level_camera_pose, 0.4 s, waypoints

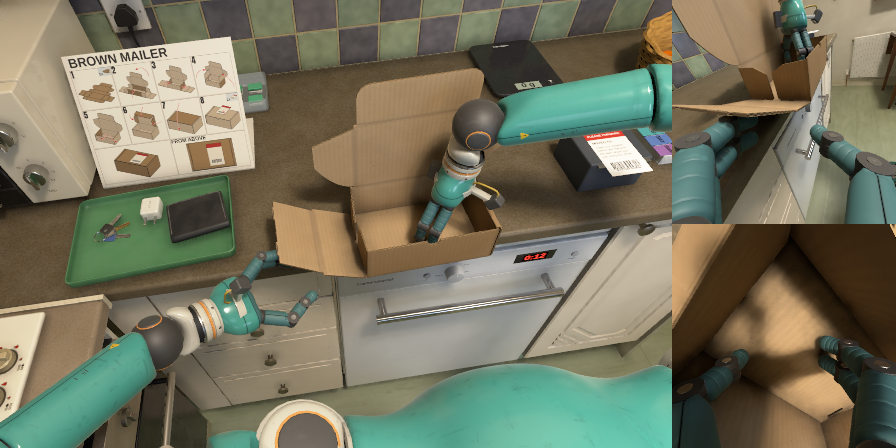R 155 652 508, -11 99 4, -55 -2 -84, 74, tips 0 -46 145, 12 44 147, -12 45 147. L -95 633 383, 77 27 57, 51 26 -82, 55, tips 0 37 146, 12 -35 146, -12 -36 146. Base. Camera 1617, -4 79 62, 100 5 0
R539663377489599504445498416074t500500500i500500500m500500500 L476658346577527557551526418055t500500500i500500500m500500500 B500500500

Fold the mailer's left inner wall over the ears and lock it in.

R539667377490599505445498416074t500503501i500504502 L478653349580528552534551421055i500499501
